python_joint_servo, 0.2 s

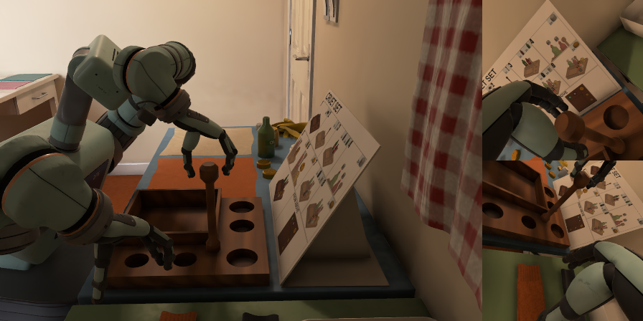R joints 121 123 -71 114 161 -91 -5, 454 -360 140, 0 -1 -100, 57 82 0, 81, tips 13 -10 103, 18 89 104, 3 90 105. L joints 158 22 -84 75 143 -129 149, 506 -124 196, 0 0 -100, -94 -35 0, 48, tips 13 -9 104, 18 -70 105, 3 -70 105. Torso joints 45. Base. Camera 671 -783 482, -15 92 -37, 99 15 -2
right.servo_j([2.103, 2.153, -1.243, 1.992, 2.803, -1.584, -0.093])
right.gripper.move(0.081)
right.move_thumb(0.013, -0.010, 0.103)
right.move_index(0.018, 0.089, 0.104)
right.move_middle(0.003, 0.090, 0.105)
left.servo_j([2.766, 0.375, -1.460, 1.307, 2.487, -2.245, 2.603])
left.gripper.move(0.048)
left.move_thumb(0.013, -0.009, 0.104)
left.move_index(0.018, -0.070, 0.105)
left.move_middle(0.003, -0.070, 0.105)
torso.move(0.045)
base.move(0.000, 0.000, 0.000)

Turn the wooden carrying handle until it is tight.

right.servo_j([2.104, 2.152, -1.242, 1.992, 2.802, -1.582, -0.092])
left.servo_j([2.822, 0.319, -1.551, 1.214, 2.625, -2.311, 2.750])
left.gripper.move(0.049)
left.move_thumb(0.013, -0.008, 0.104)
